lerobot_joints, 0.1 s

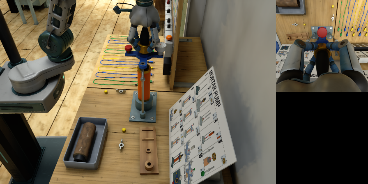R joints -37 54 17 69 1 94 -57, 568 -17 341, 0 0 -100, 78 63 0, 45, tips 0 -30 156, 31 0 157, 0 33 157, -32 0 157. Torso joints 575. Base. Camera 542 -793 794, 0 74 -67, 100 -1 -1
{"j1.pos": -36.9, "j2.pos": 54.1, "j3.pos": 16.9, "j4.pos": 69.0, "j5.pos": 1.1, "j6.pos": 94.3, "j7.pos": -57.3, "grip.pos": 28, "thumb_x.pos": 0.0, "thumb_y.pos": -30.3, "thumb_z.pos": 156.3, "index_x.pos": 31.3, "index_y.pos": 0.0, "index_z.pos": 157.2, "middle_x.pos": 0.0, "middle_y.pos": 33.4, "middle_z.pos": 157.4, "ring_x.pos": -32.1, "ring_y.pos": 0.0, "ring_z.pos": 157.3, "t1.pos": 574.6, "forward.pos": 0.0, "left.pos": 0.0, "turn_left.pos": 0.0}

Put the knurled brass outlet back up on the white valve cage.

{"j1.pos": -37.3, "j2.pos": 54.5, "j3.pos": 16.6, "j4.pos": 70.0, "j5.pos": 1.7, "j6.pos": 93.4, "j7.pos": -58.0, "grip.pos": 19, "thumb_x.pos": 0.0, "thumb_y.pos": -2.2, "thumb_z.pos": 142.3, "index_x.pos": -13.7, "index_y.pos": 3.0, "index_z.pos": 127.2, "middle_x.pos": 0.0, "middle_y.pos": -13.5, "middle_z.pos": 126.4, "ring_x.pos": 13.9, "ring_y.pos": 3.0, "ring_z.pos": 126.3, "t1.pos": 574.9, "forward.pos": -0.1, "left.pos": 0.0, "turn_left.pos": 0.0}
